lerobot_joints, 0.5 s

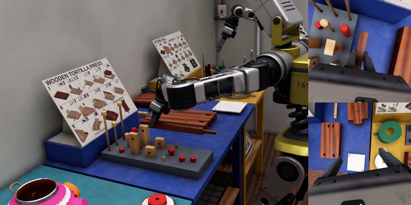R joints 116 59 -90 99 102 -82 12, 498 -246 325, 41 24 -88, 50 -86 -1, 110. L joints 88 73 -95 118 63 -72 65, 458 336 108, 42 11 -90, 26 -96 0, 22. Torso joints 420. Base. Camera -461 1233 643, 67 -67 -33, -72 -69 -9
{"right_j1.pos": 116.1, "right_j2.pos": 59.0, "right_j3.pos": -90.5, "right_j4.pos": 99.2, "right_j5.pos": 101.6, "right_j6.pos": -81.6, "right_j7.pos": 12.5, "right_grip.pos": 100, "left_j1.pos": 88.0, "left_j2.pos": 73.2, "left_j3.pos": -95.4, "left_j4.pos": 117.9, "left_j5.pos": 63.0, "left_j6.pos": -71.8, "left_j7.pos": 65.2, "left_grip.pos": 20, "t1.pos": 420.5, "forward.pos": 0.0, "left.pos": 0.0, "turn_left.pos": 0.0}

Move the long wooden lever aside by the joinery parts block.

{"right_j1.pos": 116.1, "right_j2.pos": 59.0, "right_j3.pos": -90.5, "right_j4.pos": 99.2, "right_j5.pos": 101.5, "right_j6.pos": -81.6, "right_j7.pos": 12.5, "right_grip.pos": 100, "left_j1.pos": 94.2, "left_j2.pos": 94.2, "left_j3.pos": -87.5, "left_j4.pos": 125.7, "left_j5.pos": 75.1, "left_j6.pos": -78.3, "left_j7.pos": 48.0, "left_grip.pos": 0, "t1.pos": 420.5, "forward.pos": 0.0, "left.pos": 0.0, "turn_left.pos": 0.0}
